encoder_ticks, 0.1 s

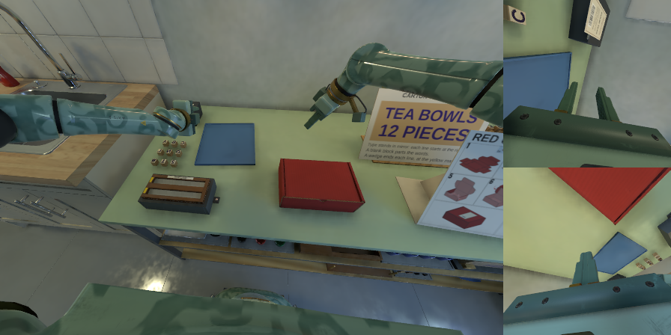R joints 106 29 -106 71 130 -72 6, 629 -137 190, 17 34 -92, -78 62 8, 0. L joints 102 45 -121 93 26 -49 25, 689 278 157, 88 1 -47, 47 1 88, 35. Torso joints 310. Base. Head 6 52. Camera 152 8 539, 62 6 -78, 10 -100 0
3257,2382,846,2859,3527,1234,2116,0,3210,2558,675,3109,2341,1493,2332,35,310,0,0,2048,2113,2635

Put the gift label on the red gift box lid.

3257,2381,846,2858,3527,1234,2116,0,3209,2558,675,3109,2340,1494,2332,35,310,14,54,2040,2112,2636
